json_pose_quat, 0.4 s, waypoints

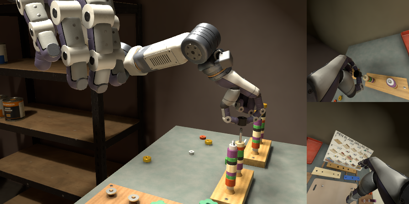R 633 53 355, 0 0 -100, 100 0 0, 96, tips 15 -12 123, 21 106 124, 4 106 125, -13 107 122, -28 104 102. L 537 541 155, 0 0 -100, -56 -83 0, 8, tips 18 -30 107, 18 -62 108, 7 -45 63, -10 -43 56, -22 -42 51. Camera 870 -72 387, -70 67 -25, 69 72 0
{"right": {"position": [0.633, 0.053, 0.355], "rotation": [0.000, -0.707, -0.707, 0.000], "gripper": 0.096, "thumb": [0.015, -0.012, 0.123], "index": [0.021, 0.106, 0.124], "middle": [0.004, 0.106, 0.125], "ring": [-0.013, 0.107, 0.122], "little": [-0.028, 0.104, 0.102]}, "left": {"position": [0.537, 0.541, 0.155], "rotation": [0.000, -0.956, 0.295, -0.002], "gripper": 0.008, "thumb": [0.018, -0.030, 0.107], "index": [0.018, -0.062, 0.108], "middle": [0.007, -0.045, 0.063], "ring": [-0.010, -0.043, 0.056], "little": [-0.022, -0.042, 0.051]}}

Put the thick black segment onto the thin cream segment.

{"right": {"rotation": [0.000, -0.708, -0.706, 0.000]}, "left": {"position": [0.536, 0.542, 0.145], "gripper": 0.000, "thumb": [0.018, -0.033, 0.104], "index": [0.019, -0.057, 0.106], "middle": [0.007, -0.044, 0.063], "ring": [-0.011, -0.043, 0.056], "little": [-0.021, -0.041, 0.052]}}
